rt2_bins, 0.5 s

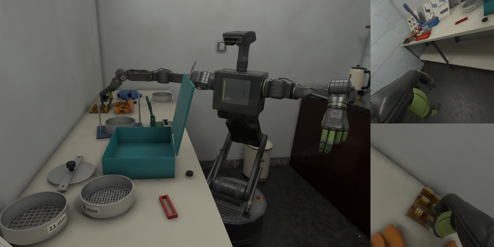R 367 -765 33, -1 0 -100, 59 -81 0, 2, tips 15 34 124, 17 60 126, 6 44 71, -10 40 63, -21 39 57. L 501 475 114, 0 0 -100, -100 -5 0, 40, tips 15 -19 125, 24 -74 126, 6 -74 125, -10 -40 66, -21 -39 60. Base. Camera 1446 423 477, -82 -46 -34, -49 87 3

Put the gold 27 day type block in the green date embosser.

0 129 129 146 128 128 128 255 128 128 128 128 128 128 128 128 125 128 128 125 128 128 126 128 128 128 128 128 128 148 128 128 128 128 128 128 128 128 128 128 128 128 128 128 128 128 128 128
